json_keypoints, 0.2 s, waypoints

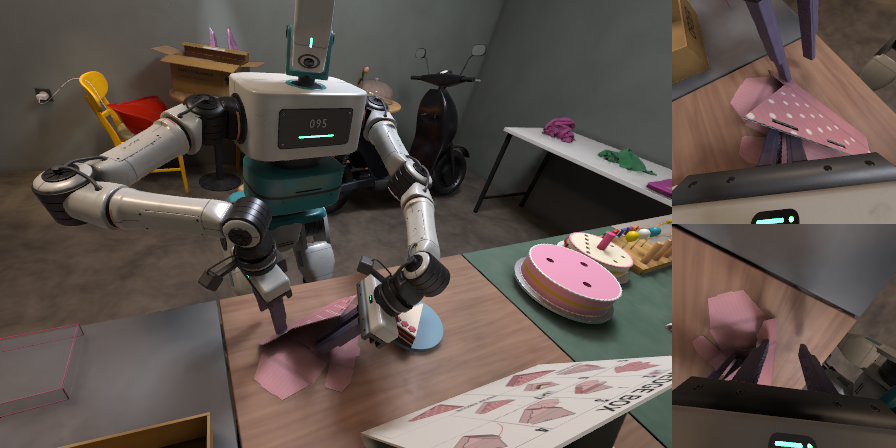R 415 -218 42, -4 20 -98, -99 -13 2, 55. L 507 -143 18, -29 -50 -81, -86 51 -1, 8. Base. Camera 822 -403 581, -67 50 -55, 52 84 14
{"right": {"points": [420.4, -242.4, 158.9, 452.8, -213.2, 40.9, 378.0, -222.7, 42.1]}, "left": {"points": [542.1, -82.5, 115.7, 494.7, -135.8, 18.2, 518.8, -150.1, 18.3]}, "base": [0.0, 0.0, 0.000]}

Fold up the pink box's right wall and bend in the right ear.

{"right": {"points": [421.5, -242.8, 157.0, 453.7, -213.5, 38.9, 378.6, -223.1, 40.4]}, "left": {"points": [541.3, -83.7, 104.7, 493.4, -135.8, 6.6, 518.4, -150.6, 6.6]}}
